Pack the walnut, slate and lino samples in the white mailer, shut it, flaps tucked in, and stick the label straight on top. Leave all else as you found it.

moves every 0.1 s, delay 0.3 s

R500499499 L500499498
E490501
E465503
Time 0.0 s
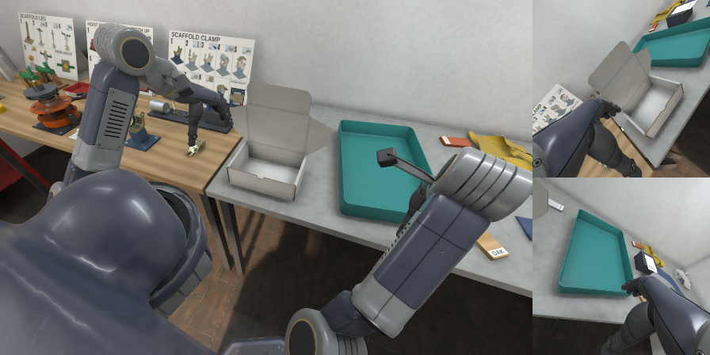C547 R577598316500600500567500574096t515488623i521606624m504606625r487607622l472604602e522602260 L467580367500600500433500426096t515512623i521394624m504394625r487393622l472396602e412586314 E542547

R500500498 L500499499 E432506
E402508
E385510
E385510
E404508
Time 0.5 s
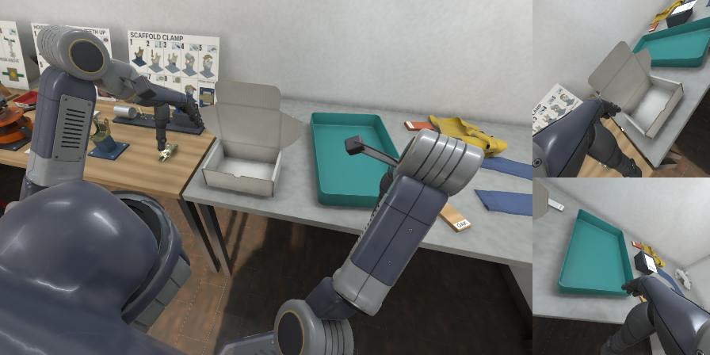C548 R561598329500600500552500585096t515488623i521606624m504606625r487607622l472604602e516602264 L443580359500600500448500415096t515512623i521394624m504394625r487393622l472396602e398586297 E531548

E437505
hold
hold
hold
hold
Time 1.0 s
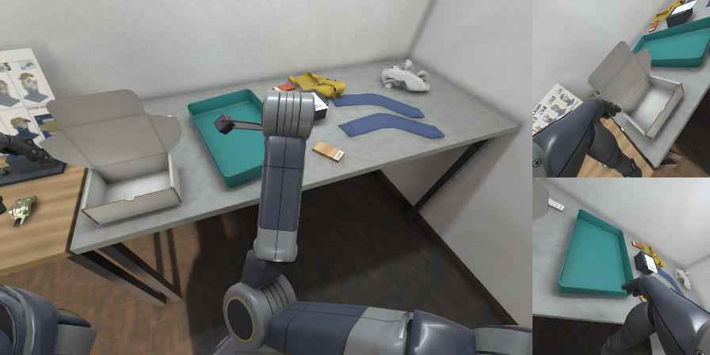C550 R506597347500600500505500600096t515488623i521606624m504606625r487607622l472604602e498601268 L388579316500600500495500400096t515512623i521394624m504394625r487393622l472396602e379585240 E502550

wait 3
R501499500
R502497501501500500500
R503495504502499501500
R505493507503499501500e504500509
R507491510503499501500e507501513
R508489512504498501500e508500515
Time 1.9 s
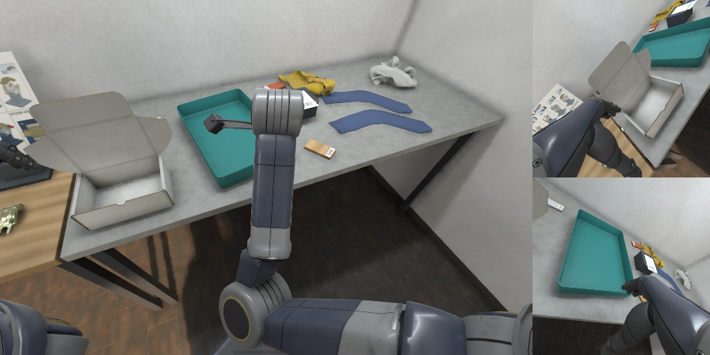C550 R501597347500600500501500600096t515488623i521606624m504606625r487607622l472604602e497601268 L385579312500600500499500400096t515512623i521394624m504394625r487393622l472396602e379585235 E500550

R509487514505497501500e509500516
R511485516506497501500e512500519
R513483518507497501500e514500521
R516482519508496500500e516500522
R518480519508496499500e520500524
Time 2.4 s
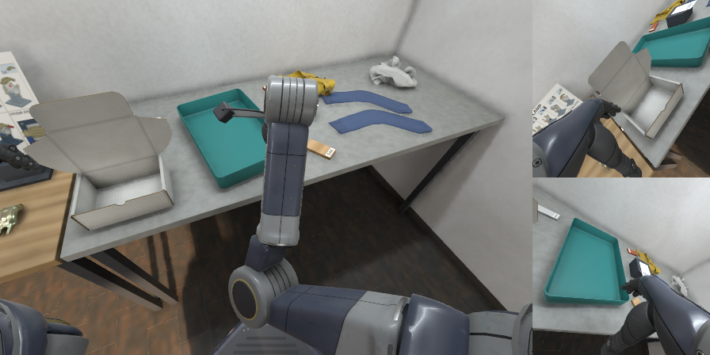C550 R505592354499600507497493600096t515488623i521606624m504606625r487607622l472604602e500601275 L385579312500600500499500400096t515512623i521394624m504394625r487393622l472396602e379585235 E500550

R520479519508496498500e523500525
R522479519509495498500e526500525
R525480519509494497500e530500524
R527480517508494496500e534500524
R528481516508494495500e537500522
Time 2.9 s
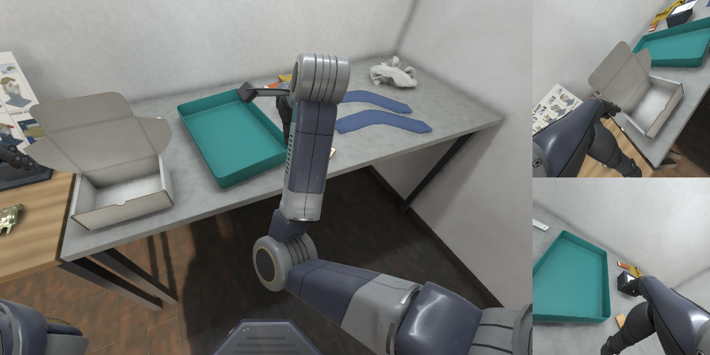C550 R513581365499598521490479597096t515488623i521606624m504606625r487607622l472604602e511600288 L384579311500600500499500400096t515512623i521394624m504394625r487393622l472396602e379585235 E500550

R530483515508494494500e539500519
R532486513507494493500e542500517
R533489510506494492500e545500514
R535491508505494492500e547499511
R536494506503494492500e549498507
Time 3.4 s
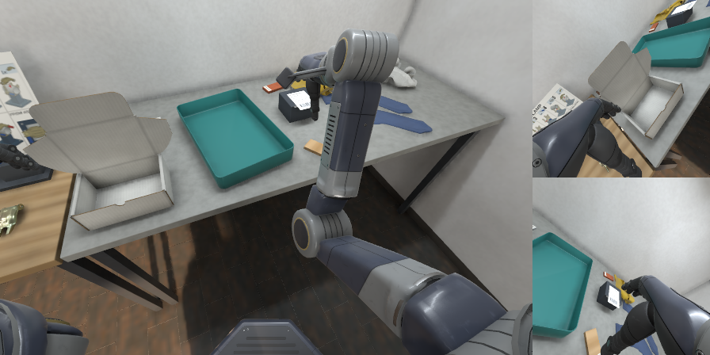C550 R528571376505593536476466591096t515488623i521606624m504606625r487607622l472604602e530600301 L384579311500600500499500400096t515512623i521394624m504394625r487393622l472396602e379585235 E500550

R537499504502494491500e550498502
R538503501501494491500e549498498
R538507498499494492500e550498494
R539509496498494492500e550497490
R540512493496495493500e548497486
